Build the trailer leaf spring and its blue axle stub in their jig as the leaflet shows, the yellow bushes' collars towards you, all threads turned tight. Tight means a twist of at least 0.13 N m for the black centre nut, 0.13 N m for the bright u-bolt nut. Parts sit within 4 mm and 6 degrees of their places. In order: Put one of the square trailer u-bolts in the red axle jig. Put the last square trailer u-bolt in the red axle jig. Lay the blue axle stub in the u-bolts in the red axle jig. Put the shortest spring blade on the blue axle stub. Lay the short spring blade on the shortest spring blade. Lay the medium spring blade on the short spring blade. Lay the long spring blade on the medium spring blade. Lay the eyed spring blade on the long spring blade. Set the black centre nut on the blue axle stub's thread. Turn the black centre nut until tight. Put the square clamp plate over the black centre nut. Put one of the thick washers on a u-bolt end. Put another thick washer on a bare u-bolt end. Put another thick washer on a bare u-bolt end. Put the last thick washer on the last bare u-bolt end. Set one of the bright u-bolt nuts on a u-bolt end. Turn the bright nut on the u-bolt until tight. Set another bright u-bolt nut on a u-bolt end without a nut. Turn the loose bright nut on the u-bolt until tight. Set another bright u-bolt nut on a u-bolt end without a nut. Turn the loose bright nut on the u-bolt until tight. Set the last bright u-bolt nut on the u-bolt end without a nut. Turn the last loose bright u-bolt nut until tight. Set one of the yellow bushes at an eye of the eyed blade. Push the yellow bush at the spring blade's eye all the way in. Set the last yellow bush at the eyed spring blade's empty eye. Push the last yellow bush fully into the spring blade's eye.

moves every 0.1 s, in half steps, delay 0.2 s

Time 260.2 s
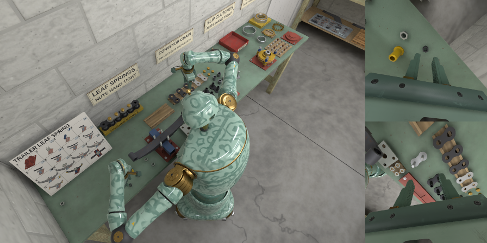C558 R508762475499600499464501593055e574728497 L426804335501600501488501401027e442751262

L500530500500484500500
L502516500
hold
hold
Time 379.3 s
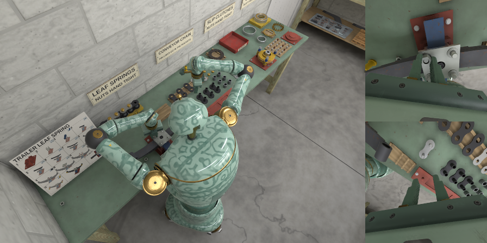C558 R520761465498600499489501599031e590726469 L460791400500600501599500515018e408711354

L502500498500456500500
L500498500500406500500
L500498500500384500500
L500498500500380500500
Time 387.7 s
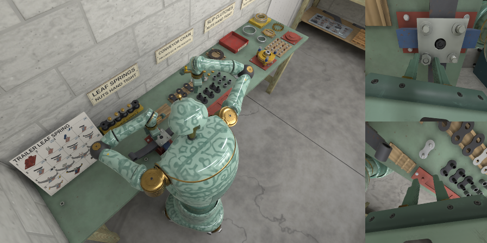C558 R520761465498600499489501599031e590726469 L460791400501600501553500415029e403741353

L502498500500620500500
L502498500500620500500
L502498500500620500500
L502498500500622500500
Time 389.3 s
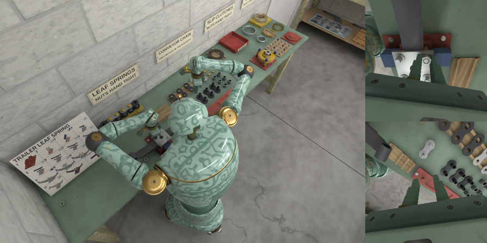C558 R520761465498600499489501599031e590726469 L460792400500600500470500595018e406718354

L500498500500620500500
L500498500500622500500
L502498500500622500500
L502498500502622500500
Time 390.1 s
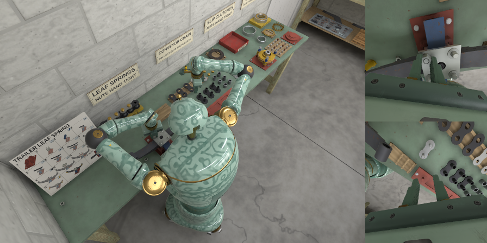C558 R520761465498600499489501599031e590726469 L460792400501600500599499516018e408711354

L502498500500484500500
hold
L502498500
hold
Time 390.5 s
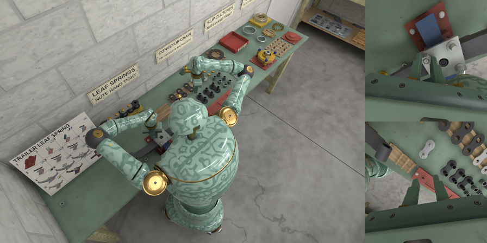C558 R520761465498600499489501599031e590726469 L460792400501600500599499511018e408711354

hold
L502498500500512500500
L502498500500522500500
L502498500500518500500
hold
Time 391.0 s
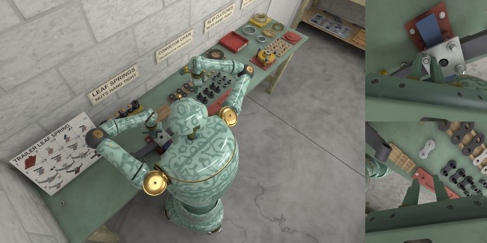C558 R520761465498600499489501599031e590726469 L460792400501600500600499504018e408711354

hold
L502498498500518502500
L502498498502534502500
L502498498500540502500
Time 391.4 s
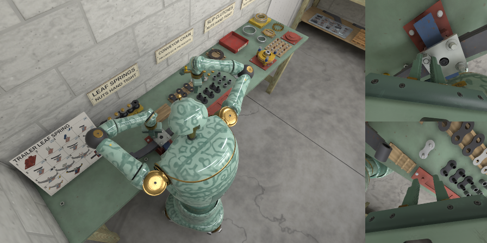C558 R520761465498600499489501599031e590726469 L460792400501600500600499497018e409711354

L502498500500538500500
L502498498500526500500
hold
hold
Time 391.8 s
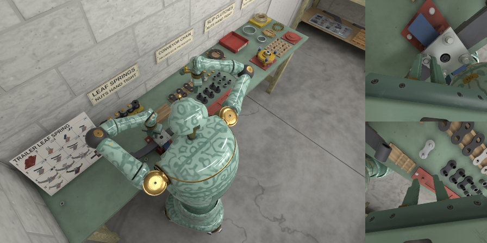C558 R520761465498600499489501599031e590726469 L460792400501600500596499474018e409710354

L502498498500516502500
L502498498500528502500
L502498498500522502500
hold
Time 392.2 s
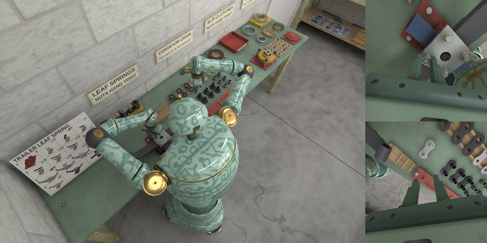C558 R520761465498600499489501599031e590726469 L460792400501600500593499464018e409710354

hold
L502498498500502502511
L502492498
L502476498e507478494
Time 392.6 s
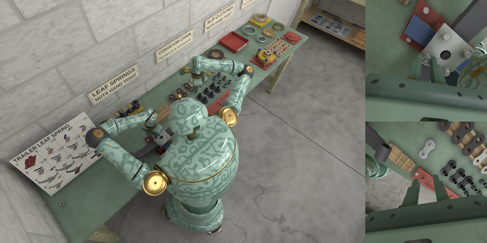C558 R520761465498600499489501599031e590726469 L460792400501600500592499461023e409710354

L495462495500496500500e517446482
L469460478500472500500e505440454
L442466457500448500500
L422480441500434500500
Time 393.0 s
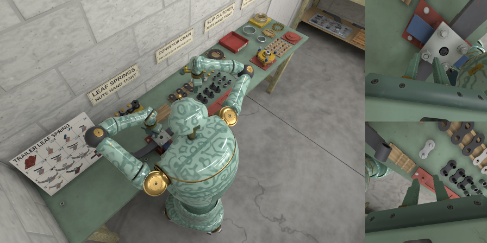C558 R520761465498600499489501599031e590726469 L458786398500600500595500468029e411702349

L413492435500432500500
L411498435500432500500
L410500433500432500500
L410500433498430502500
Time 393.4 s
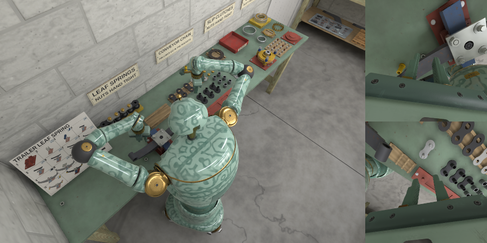C558 R520761465498600499489501599031e590726469 L440783386501600501599499515029e402701328

L410500433498430502500
L408500434498432500500e487542392
L408500432498432500500e487568390
L406500432498430502500e495574397
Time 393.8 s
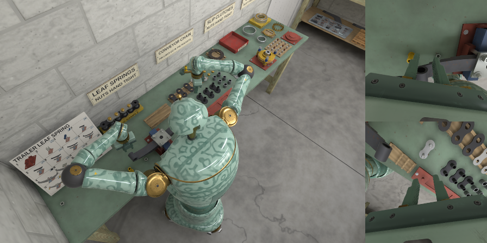C558 R520761465498600499489501599031e590726469 L421783372500600501580499560029e399707305

L408500432498430502500e505568409
L408500432498432502500e513560417
L408500432498432500500
L406500432498430500500
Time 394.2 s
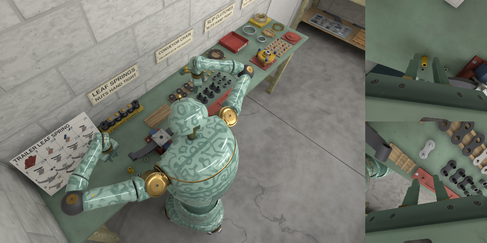C558 R520761465498600499489501599031e590726469 L402783358499600502542499591029e400722284

L406498432498430502500
L406498432498430502500
L408500432498430502500
L408502432498432500500
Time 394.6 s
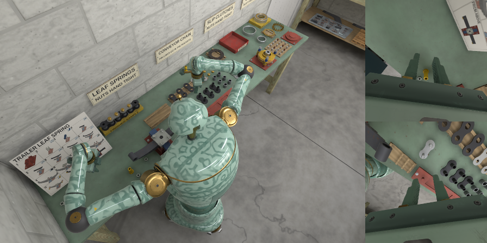C558 R520761465498600499489501599031e590726469 L383782345499600502493498600029e404729273

L408504432498432500500
L411512435498430500500
L415522438498430502500
L421534443498432502500
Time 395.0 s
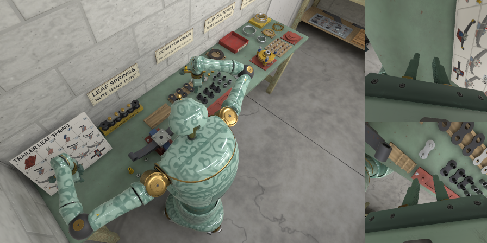C558 R520761465498600499489501599031e590726469 L364783331499600502446498584029e406733270

L425544444498432502500
L430556447498430500500
L434564451500430500500
L440570458500436502500
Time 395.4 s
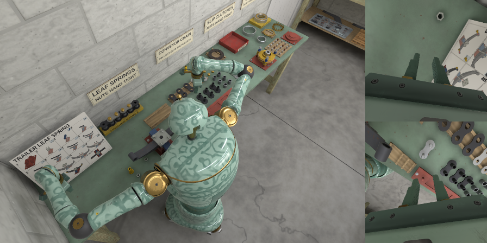C558 R520761465498600499489501599031e590726469 L349792320499600501413499549029e405734271

L447570462498444502500
L462554473498462502500
L476534485498482502500
L488516492
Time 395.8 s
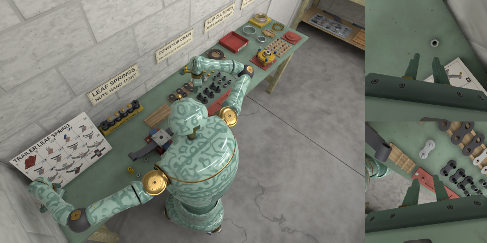C558 R520761465498600499489501599031e590726469 L338806313499600501401499512029e401735277

hold
hold
hold
L494508489500498500500
L488520480
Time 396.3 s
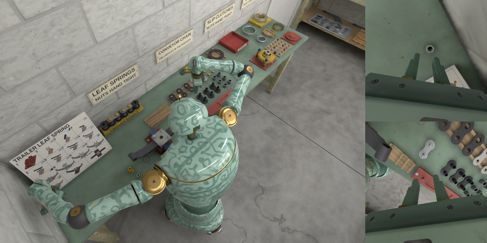C558 R520761465498600499489501599031e590726469 L337808312499600501401499510029e401736278

L488534482502498500500
L494540489
L497534495
L500522498
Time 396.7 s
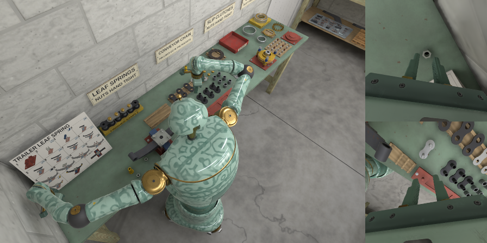C558 R520761465498600499489501599031e590726469 L335814309499600502400499509029e399738281

L500510500
hold
hold
L502498500500500500471
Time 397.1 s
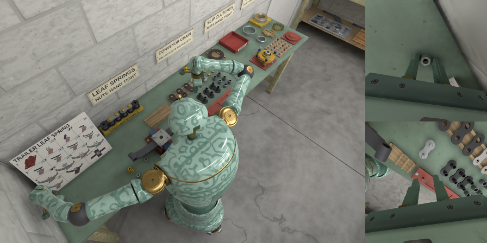C558 R520761465498600499489501599031e590726469 L334818309499600502400499509029e399739282

hold
hold
hold
hold
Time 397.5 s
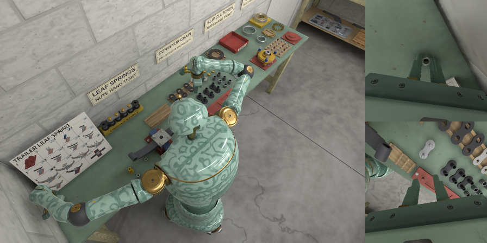C558 R520761465498600499489501599031e590726469 L335818309499600502400499509018e399739281

hold
L508490507
L515476513
L524450517
L533428522
L547420529
L556424533
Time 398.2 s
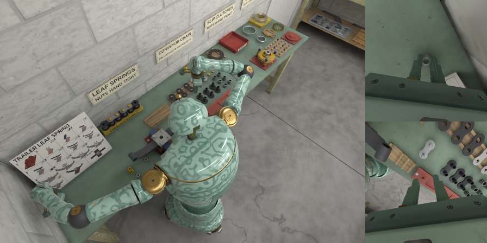C558 R520761465498600499489501599031e590726469 L338811312499600502400498509018e402737276

L558432533
L551440530
L538458523
L523474513
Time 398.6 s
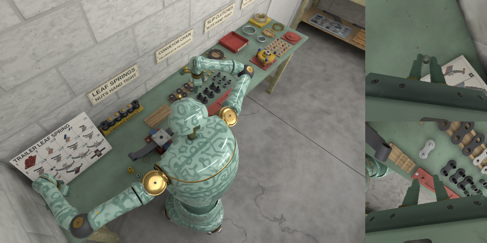C558 R520761465498600499489501599031e590726469 L349795318498600501400498509018e406736269

L511488506
hold
hold
hold
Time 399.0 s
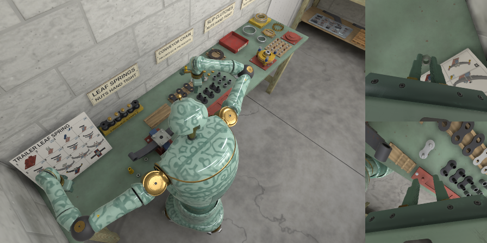C558 R520761465498600499489501599031e590726469 L353790320499600501400498509018e407736268

B499498502
B497494507
B493487514
B489480522
B485473529
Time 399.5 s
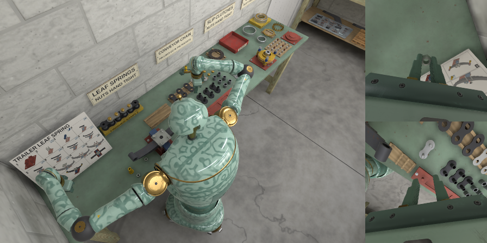C558 R520761465498600499488501599031e590726471 L355791319499600501400499507018e411736267

B482467536
B480462541
B478458546
B476454550
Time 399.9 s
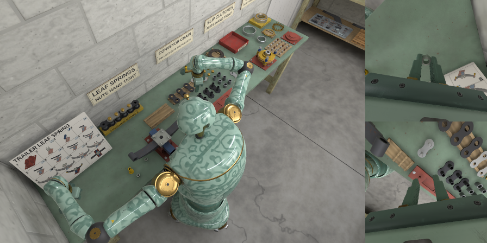C558 R522761468498600499479501598031e591726481 L371791307499600501400499498018e433736260

B475452553
B475450554
B475450553
B475451552
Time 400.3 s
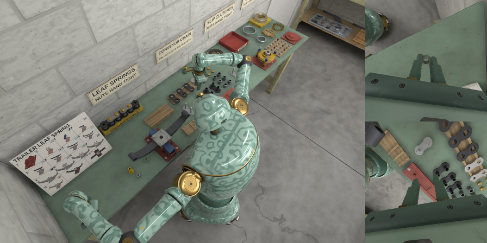C558 R524761472498600499465501594031e591726495 L398790291498600501401499484018e467736254

B476454550
B477457547
B479461543
L500500500 B482466537
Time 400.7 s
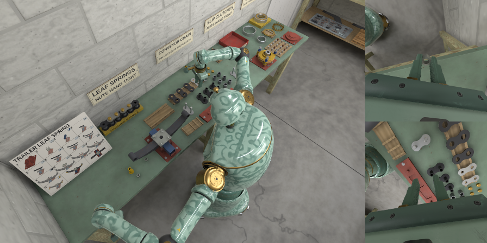C558 R526761477498600498452501588031e588726510 L428790280498600501405498469018e501736253

B485472531
B489478524
B492485516
B496492508
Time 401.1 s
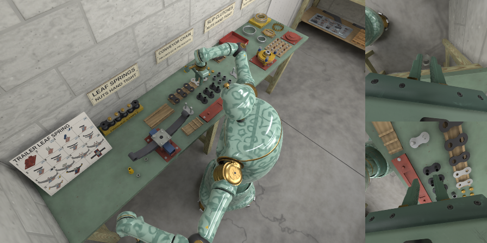C558 R526761481499600498443501582031e585726519 L449790274498600500409498460018e523736254

hold
hold
hold
hold
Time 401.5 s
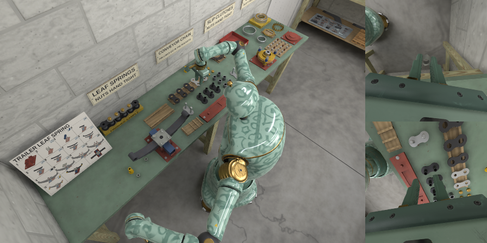C558 R526761482499600498441501581031e585726520 L454790273498600500409498458018e526736255

L502496502
L502482508
L504466520500494500500
L510460549500472500500
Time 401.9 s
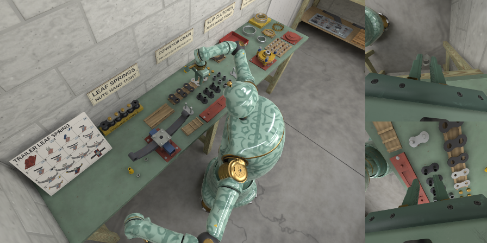C558 R526761482499600498441501581031e585726520 L454790274498600500409499458018e526736255

L518464574500448500500
L520478594500436498500
L522492606502434498500
L523500610502434500500
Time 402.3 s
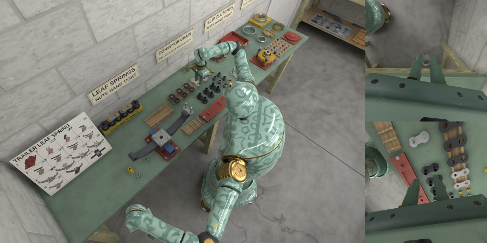C558 R526761482499600498441501581031e585726520 L456783285498600500423498436018e524734256

L524500612502434500500
L524500612502434500500
L524500612502432500500e450480535
L524500612502432500500
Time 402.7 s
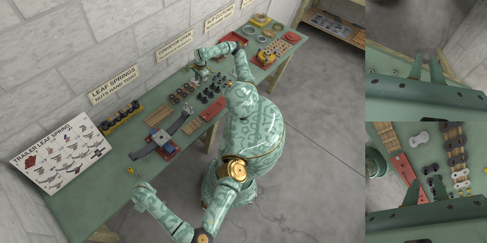C558 R526761482499600498441501581031e585726520 L461783308499600500461499408018e516731261

L524498612502434500500
L524500612502434500500
L524500612502434500500
L524500612502434500500
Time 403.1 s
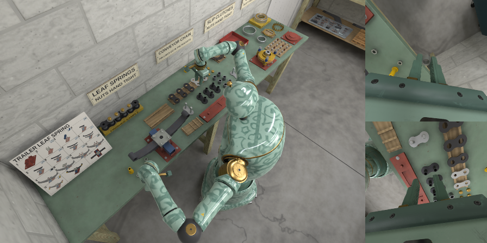C558 R526761482499600498441501581031e585726520 L466783331499600500508500400018e504728270

L524498612502434500500
L524498612500434500500
L522500612500432500500
L522500612502432500500e454506593
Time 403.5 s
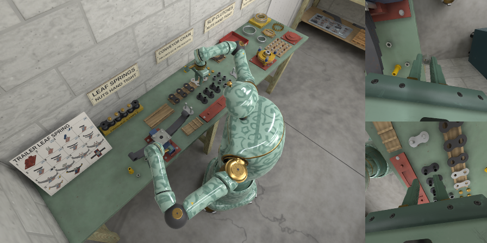C558 R526761482499600498441501581031e585726520 L471783354499600500552501415018e492728286

L523500610502434500500
L523500610502434500500
L523500610502434500500
L522500604502438500500
